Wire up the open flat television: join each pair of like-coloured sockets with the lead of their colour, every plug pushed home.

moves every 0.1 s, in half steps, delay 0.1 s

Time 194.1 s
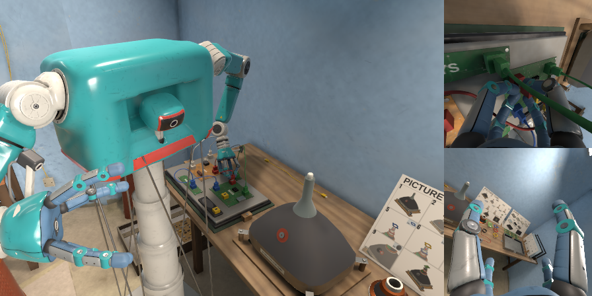C528 R468566326596507528528499404126t500427623i572500623m500572623r428500623e370603346 L509683531522583448594467487010t500519623i507500617m500496616r480500623e517572578

Li484500489
hold
hold
L500498500502504501500t500473483i480500485m500517486r537500474
L500498500502506501500t500470480i477500481m500521482r540500469
L498500499t500475485i483500488m500515489r535500477
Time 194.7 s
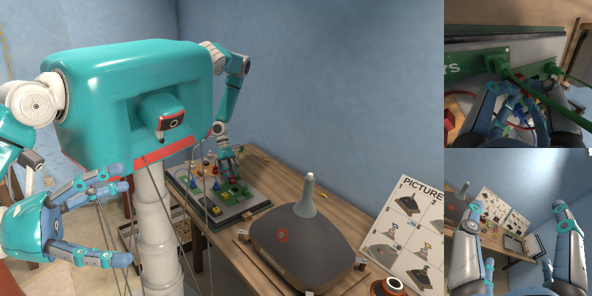C528 R468566326596507528528499404126t500427623i572500623m500572623r428500623e370603346 L509683531521583448593467485009t500518623i507500617m500497616r480500623e518572578

L496500500t500481490i490500494m500507495r528500485
L496500503t500479488i487500491m500511492r531500481
L498502504t500476485i483500488m500514488r535500477
L501502503t500473483i479500484m500518485r539500472
L504500502t500471480i476500480m500521481r542500468
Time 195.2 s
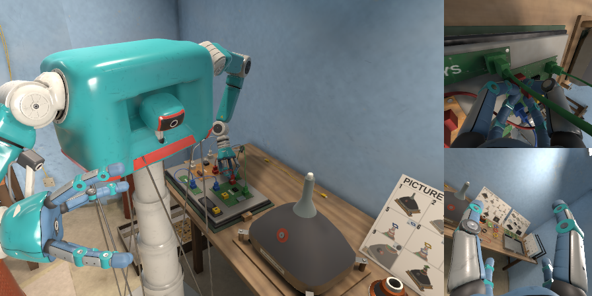C528 R468566326596507528528499404126t500427623i572500623m500572623r428500623e370603346 L509683531521583448593467485008t500518623i507500617m500497616r479500623e518572578

L502502501t500469477i474500476m500524477r544500463
L498502499t500468476i473500475m500525476r545500461
Lt500469477i473500476m500524476
L497504501501502503500
hold
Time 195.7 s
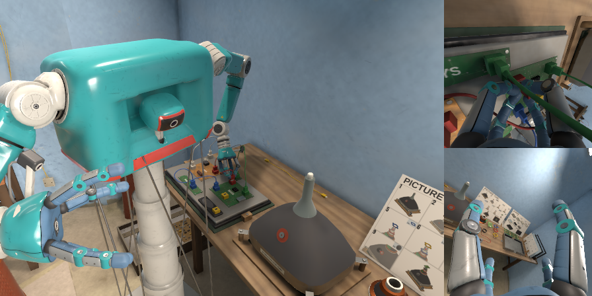C528 R468566326596507528528499404126t500427623i572500623m500572623r428500623e370603346 L510683531521583448593467484005t500517622i506500616m500498616r479500623e518572578

hold
L496506498501502498500i474500477m500523477r545500462
L496510498501504498500
L496512498503504499500
L496514498503504499500
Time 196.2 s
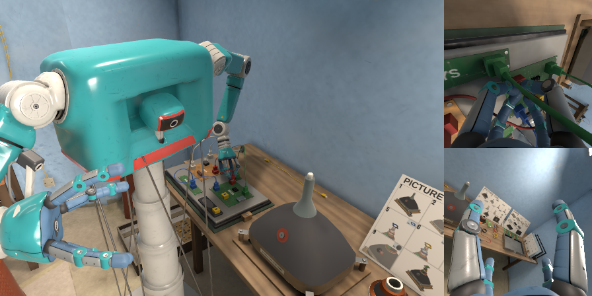C528 R468566326596507528528499404126t500427623i572500623m500572623r428500623e370603346 L510684531520583448592466482005t500517622i506500616m500498616r479500623e518573578

L496514498503506499500
L497514496503506499500
L497514496
L497514496t500469477i473500476m500523476r546500461
hold
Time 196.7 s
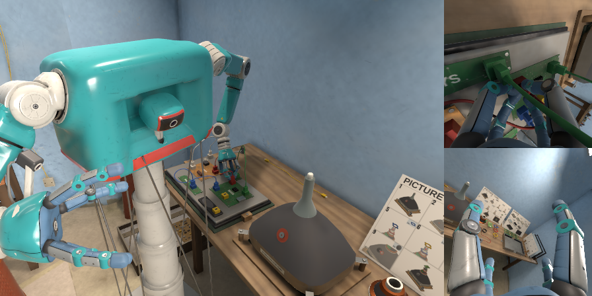C528 R468566326596507528528499404126t500427623i572500623m500572623r428500623e370603346 L510685531521583448591464479005t500517622i506500616m500498616r479500623e517574578

hold
L497508496
L497502496
hold
L497502496
hold
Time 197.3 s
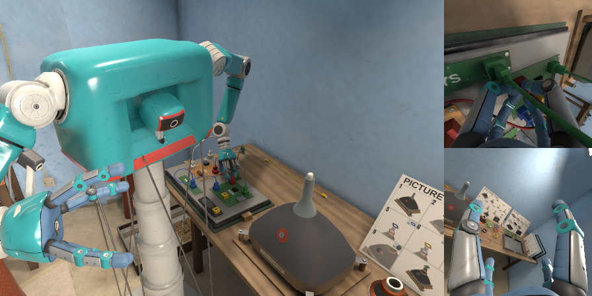C528 R468566326596507528528499404126t500427623i572500623m500572623r428500623e370603346 L510685531520583448591464479005t500517622i506500616m500498616r479500623e518573578

hold
L500498500500500500500
hold
hold
hold
L500498500
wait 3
Lr546500460
Lt500473481i477500481m500519482r542500467
Lt500487492i493500495m500503496r526500485
Lt500504500i513500505m500483506r503500498
Lt500509501i519500506m500476507r496500499
